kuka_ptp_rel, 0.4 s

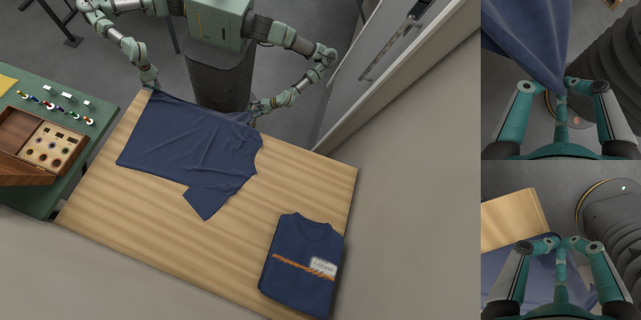R joints 98 55 -103 131 -121 99 90, 371 -239 830, 0 0 -100, -71 71 0, 0, tips 0 -10 145, 6 4 143, -5 3 143. L joints -48 65 8 126 -88 43 -119, 239 262 690, 27 -74 -61, -34 -67 66, 2, tips 0 11 143, 8 -4 143, -8 -3 143. Torso joints 255. Base. Camera 922 414 1822, -32 -8 -94, -36 93 4

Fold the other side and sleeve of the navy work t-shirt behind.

R: PTP_REL {A1 0.04, A2 -0.05, A3 0.06, A4 0.13, A5 0.03, A6 0.06, A7 0.15}
L: PTP_REL {A1 -4.83, A2 5.22, A3 9.57, A4 4.17, A5 -1.94, A6 9.74, A7 6.81}
L: GRIP(0.0)
